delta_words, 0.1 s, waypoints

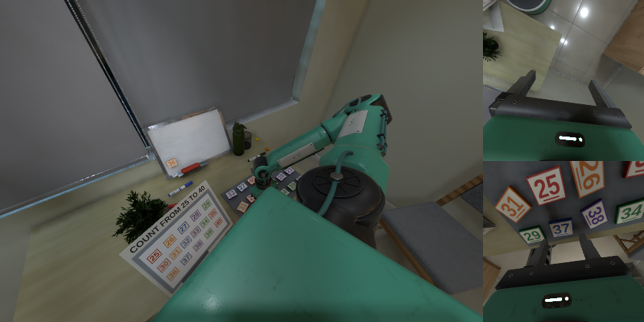R 110 666 377, 14 97 -22, 83 0 56, 63. L -664 178 -174, 0 100 0, -64 0 -77, 110. Base. Head -50 45. Camera 1482, 0 71 70, 100 0 0

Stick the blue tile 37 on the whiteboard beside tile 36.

R left 1 away 1 tipaway 0 L right 0 B500500500 E503499
